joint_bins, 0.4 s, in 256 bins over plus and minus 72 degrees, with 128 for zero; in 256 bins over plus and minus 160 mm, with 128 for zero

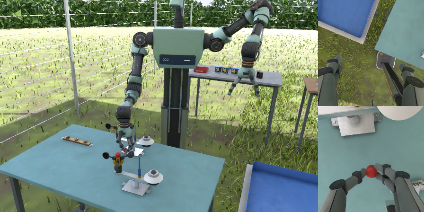R joints 10 7 80 7 -90 -68, 474 -285 106, 0 0 -100, 40 92 0, 15, tips 0 -17 145, 12 15 147, -12 15 147. L joints -21 136 122 121 -49 119, 412 363 451, 0 0 -100, 0 -100 0, 126, tips 0 75 145, 12 -74 147, -12 -74 147. Torso joints 929. Base. Camera 1764 -27 885, -93 -5 -36, -6 100 2

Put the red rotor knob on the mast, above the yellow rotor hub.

107 146 167 145 112 65 0 128 131 126 128 126 127 128 125 127 128 128 128 128 128 127 255 128 128 128 128 128 128 128 128 128 128 128 128 128
